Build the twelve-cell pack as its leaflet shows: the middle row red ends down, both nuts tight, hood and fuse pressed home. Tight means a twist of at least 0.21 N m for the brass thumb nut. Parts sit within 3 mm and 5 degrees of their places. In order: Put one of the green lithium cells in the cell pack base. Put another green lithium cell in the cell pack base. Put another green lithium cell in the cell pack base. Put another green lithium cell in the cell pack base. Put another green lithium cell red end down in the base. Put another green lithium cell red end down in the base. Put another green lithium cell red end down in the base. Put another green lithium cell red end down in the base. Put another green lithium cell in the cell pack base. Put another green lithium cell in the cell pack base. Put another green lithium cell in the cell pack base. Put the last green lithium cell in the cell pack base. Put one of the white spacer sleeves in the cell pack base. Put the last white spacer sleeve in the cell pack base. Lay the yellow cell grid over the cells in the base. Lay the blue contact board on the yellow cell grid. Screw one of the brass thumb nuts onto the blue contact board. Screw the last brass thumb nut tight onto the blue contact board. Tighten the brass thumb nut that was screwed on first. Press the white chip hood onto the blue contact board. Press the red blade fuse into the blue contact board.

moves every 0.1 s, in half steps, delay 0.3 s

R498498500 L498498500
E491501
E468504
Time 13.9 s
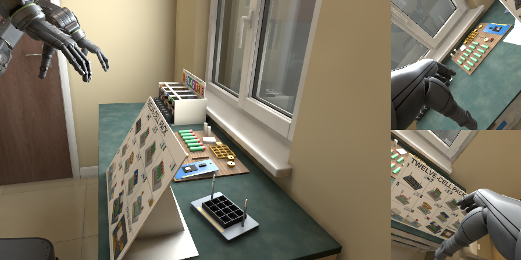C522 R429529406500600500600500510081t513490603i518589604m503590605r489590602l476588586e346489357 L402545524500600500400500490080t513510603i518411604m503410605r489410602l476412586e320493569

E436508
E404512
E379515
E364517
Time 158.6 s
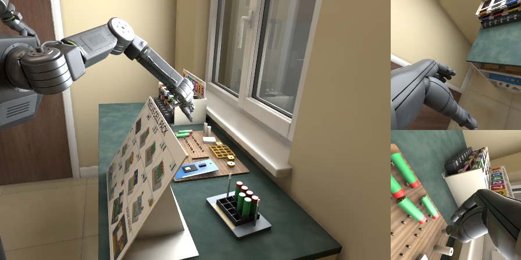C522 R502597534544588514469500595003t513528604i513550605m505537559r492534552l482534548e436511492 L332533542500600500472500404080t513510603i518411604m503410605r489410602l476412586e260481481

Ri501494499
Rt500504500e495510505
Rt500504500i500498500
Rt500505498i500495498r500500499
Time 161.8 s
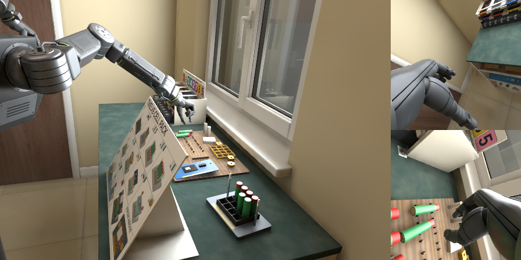C522 R499599532529594484559496580015t513520604i513559605m506537562r492534556l482533550e417517496 L332533542500600500472500404080t513510603i518411604m503410605r489410602l476412586e260481481

R494502498505538505500e441572517
R493502496505546505500e442582515
R493502494505552504500e454576510
R496502493506552502500e467566505
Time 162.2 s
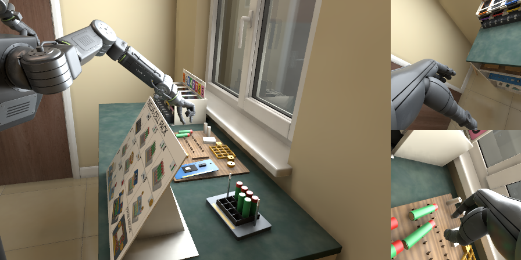C522 R499599532524595482572495570015t513520604i513559605m506537562r492534556l482533550e419514496 L333533542500600500472500404080t513510603i518411604m503410605r489410602l476412586e260481481

R496502493506554502500e479554502
R498502493508554502500e491540502
R497502495508554502500e504534501
R497504495508552500500e512524501
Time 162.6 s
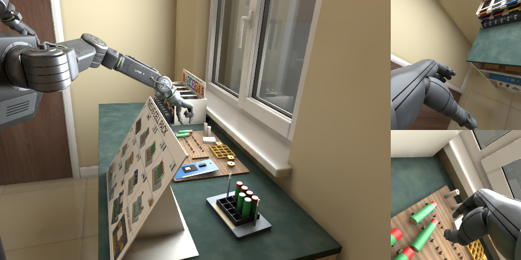C522 R497600532516597479588496548015t513520604i513559605m506537562r492534556l482533550e411525498 L332533542500600500472500404080t513510603i518411604m503410605r489410602l476412586e260480481

R498502493508552500500e516514501
R498504493508552500500e521512500
R498504493508552500500e527506499
R497502495509552498500e531504501
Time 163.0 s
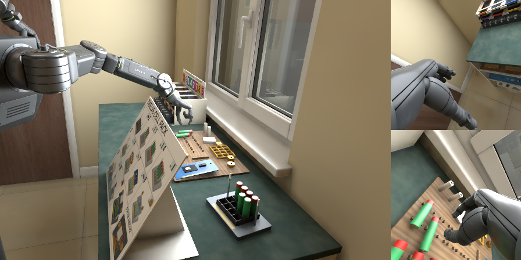C522 R496601532509598480598496521015t513520604i513559605m506537562r492534556l482533550e410530498 L332533542500600500472500404080t513510603i518411604m503410605r489410602l476412586e260481481

R497502495509552498500e535502500
R495502495509552498500e538498498
R497502495509552498500e543496496
R495502495509550498500e545496496
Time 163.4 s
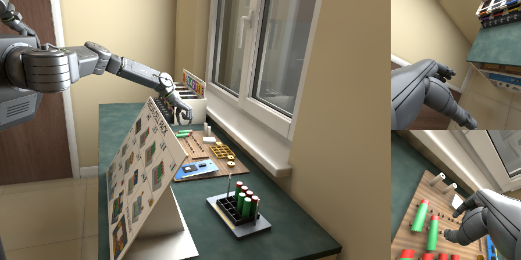C522 R496601531503598482600495492015t513520604i513559605m506537562r492534556l482533550e414531498 L332533542500600500472500404080t513510603i518411604m503410605r489410602l476412586e260481481

R495502495509550496500e545500496
R496502493509550496500e547500495
R496502493509552496500e552506494
R496504493509552496500
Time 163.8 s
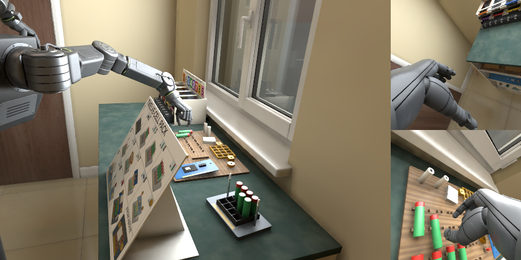C522 R495602531500599486593495464015t513520604i513559605m506537562r492534556l482533550e420531497 L332533542500600500472500404080t513510603i518411604m503410605r489410602l476412586e260481481

R496504493509552496500e549516489
R494504492507550498500
R491506493507550498500
R490506491509550498500e544522485
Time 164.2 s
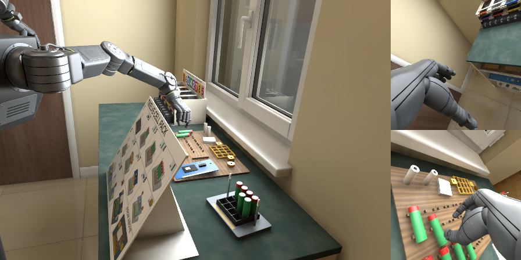C522 R494603530499600492579496439015t513520604i513559605m506537562r492534556l482533550e426531496 L332533542500600500472500404080t513510603i518411604m503410605r489410602l476412586e260481481

R490506491509538498500e531514492
Re520504495
R496500493502510499500
hold
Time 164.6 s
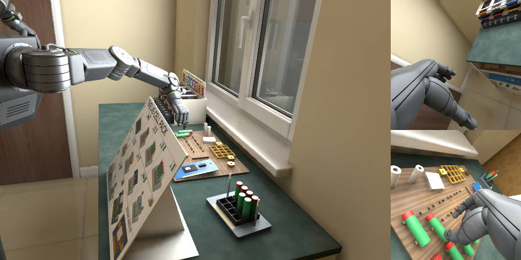C522 R493604530499600496559498419015t513520604i513559605m506537562r492534556l482533550e433534495 L332533542500600500472500404080t513510603i518411604m503410605r489410602l476412586e260481481

hold
hold
hold
hold
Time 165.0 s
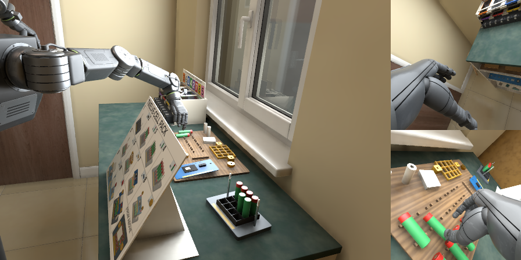C522 R492604529500600498553498415015t513520604i513559605m506537562r492534556l482533550e435534494 L332533542500600500472500404080t513510603i518411604m503410605r489410602l476412586e260481481

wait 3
R497498495501488502500
R497496495503474503500
R495492496505460505500
R495490496505454505500
R495488496505450505500
R495488495505448505500
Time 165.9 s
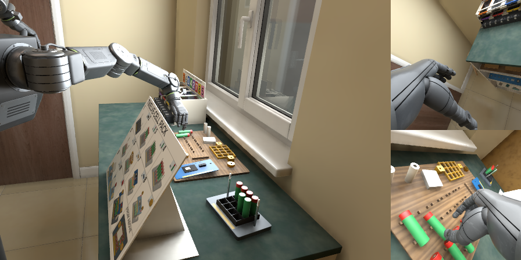C522 R492604529498600499560500420015t513520604i513559605m506537562r492534556l482533550e433532495 L333533542500600500472500404080t513510603i518411604m503410605r489410602l476412586e260481481

R495490495505448505500
R495490495507448506500
R495490495507448506500
R497490495505448505500
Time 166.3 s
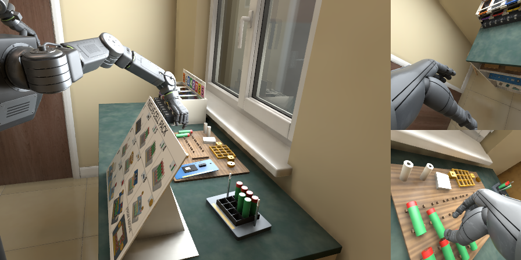C522 R491603529495600501579505439015t513520604i513559605m506537562r492534556l482533550e425524496 L332533542500600500472500404080t513510603i518411604m503410605r489410602l476412586e260481481

R497490497505448505500
R499492498503448505500
R499494498503448505500
R499494498501448504500
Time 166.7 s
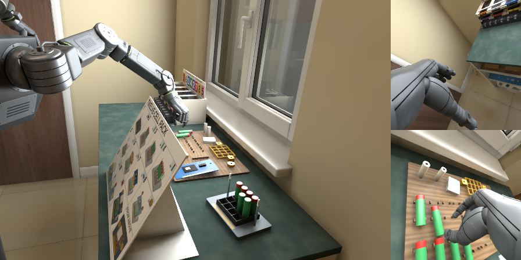C522 R490601528491600502593509465015t513520604i513559605m506537562r492534556l482533550e421516496 L332533542500600500472500404080t513510603i518411604m503410605r489410602l476412586e260481481

R501494498501448504500
R501494498501448504500e525468486
R501494498501448504500e520476489
R501494498499448504500e515484492
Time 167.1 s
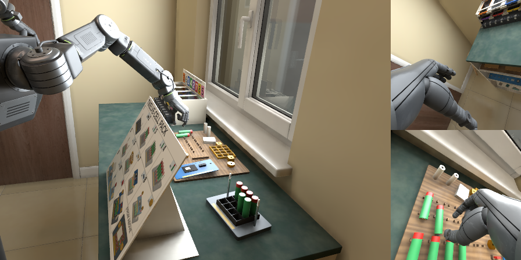C522 R490601528488599500599512493015t513520604i513559605m506537562r492534556l482533550e423510494 L332533542500600500472500404080t513510603i518411604m503410605r489410602l476412586e260481481

R501496498499448504500e514490494
R501496498499448502500e514492494
R501498498498448499500e514492494
R501498498498448499500e516494494
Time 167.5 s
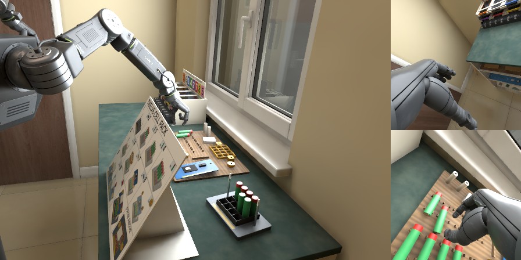C522 R490600528486599496597514518015t513520604i513559605m506537562r492534556l482533550e426505492 L332533542500600500472500404080t513510603i518411604m503410605r489410602l476412586e260481481

R501498498499448498500e516494494
R500498500499446498500e516498496
R500498500499446496500e514498496
R501500498498446493500e513502498
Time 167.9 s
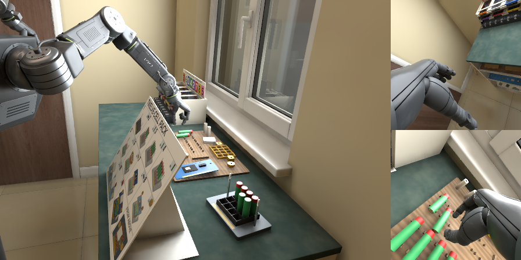C522 R490600528487599491587515547015t513520604i513559605m506537562r492534556l482533550e428503491 L332533542500600500472500404080t513510603i518411604m503410605r489410602l476412586e260481481

R499502498498448491500e511500497
R499502498498448491500e511502497
R497502497499448489500
R497502497499448489500
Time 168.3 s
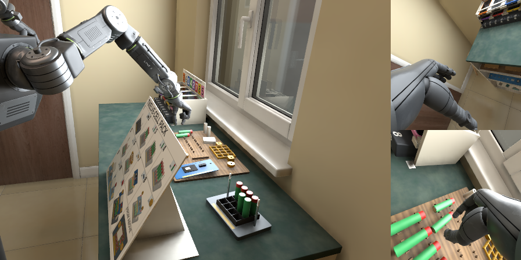C522 R490600528493599487570514570015t513520604i513559605m506537562r492534556l482533550e430502490 L332533542500600500472500404080t513510603i518411604m503410605r489410602l476412586e260481481

R497504497499448489500
R497504497499448487500
R497506497501448488500
R495508496502448486500
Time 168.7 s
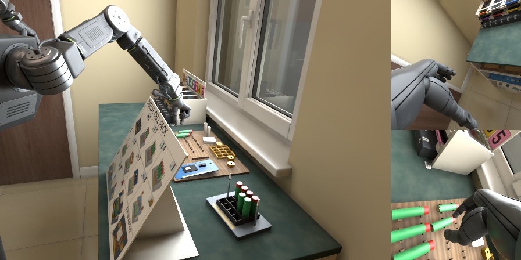C522 R490600528503599485548512587015t513520604i513559605m506537562r492534556l482533550e432502490 L332533542500600500472500404080t513510603i518411604m503410605r489410602l476412586e260481481

R495510496505450483500e506510502
R493512496506452479500e506508502
R493514494508454477500e506510502
R491516493509454476500e505518505
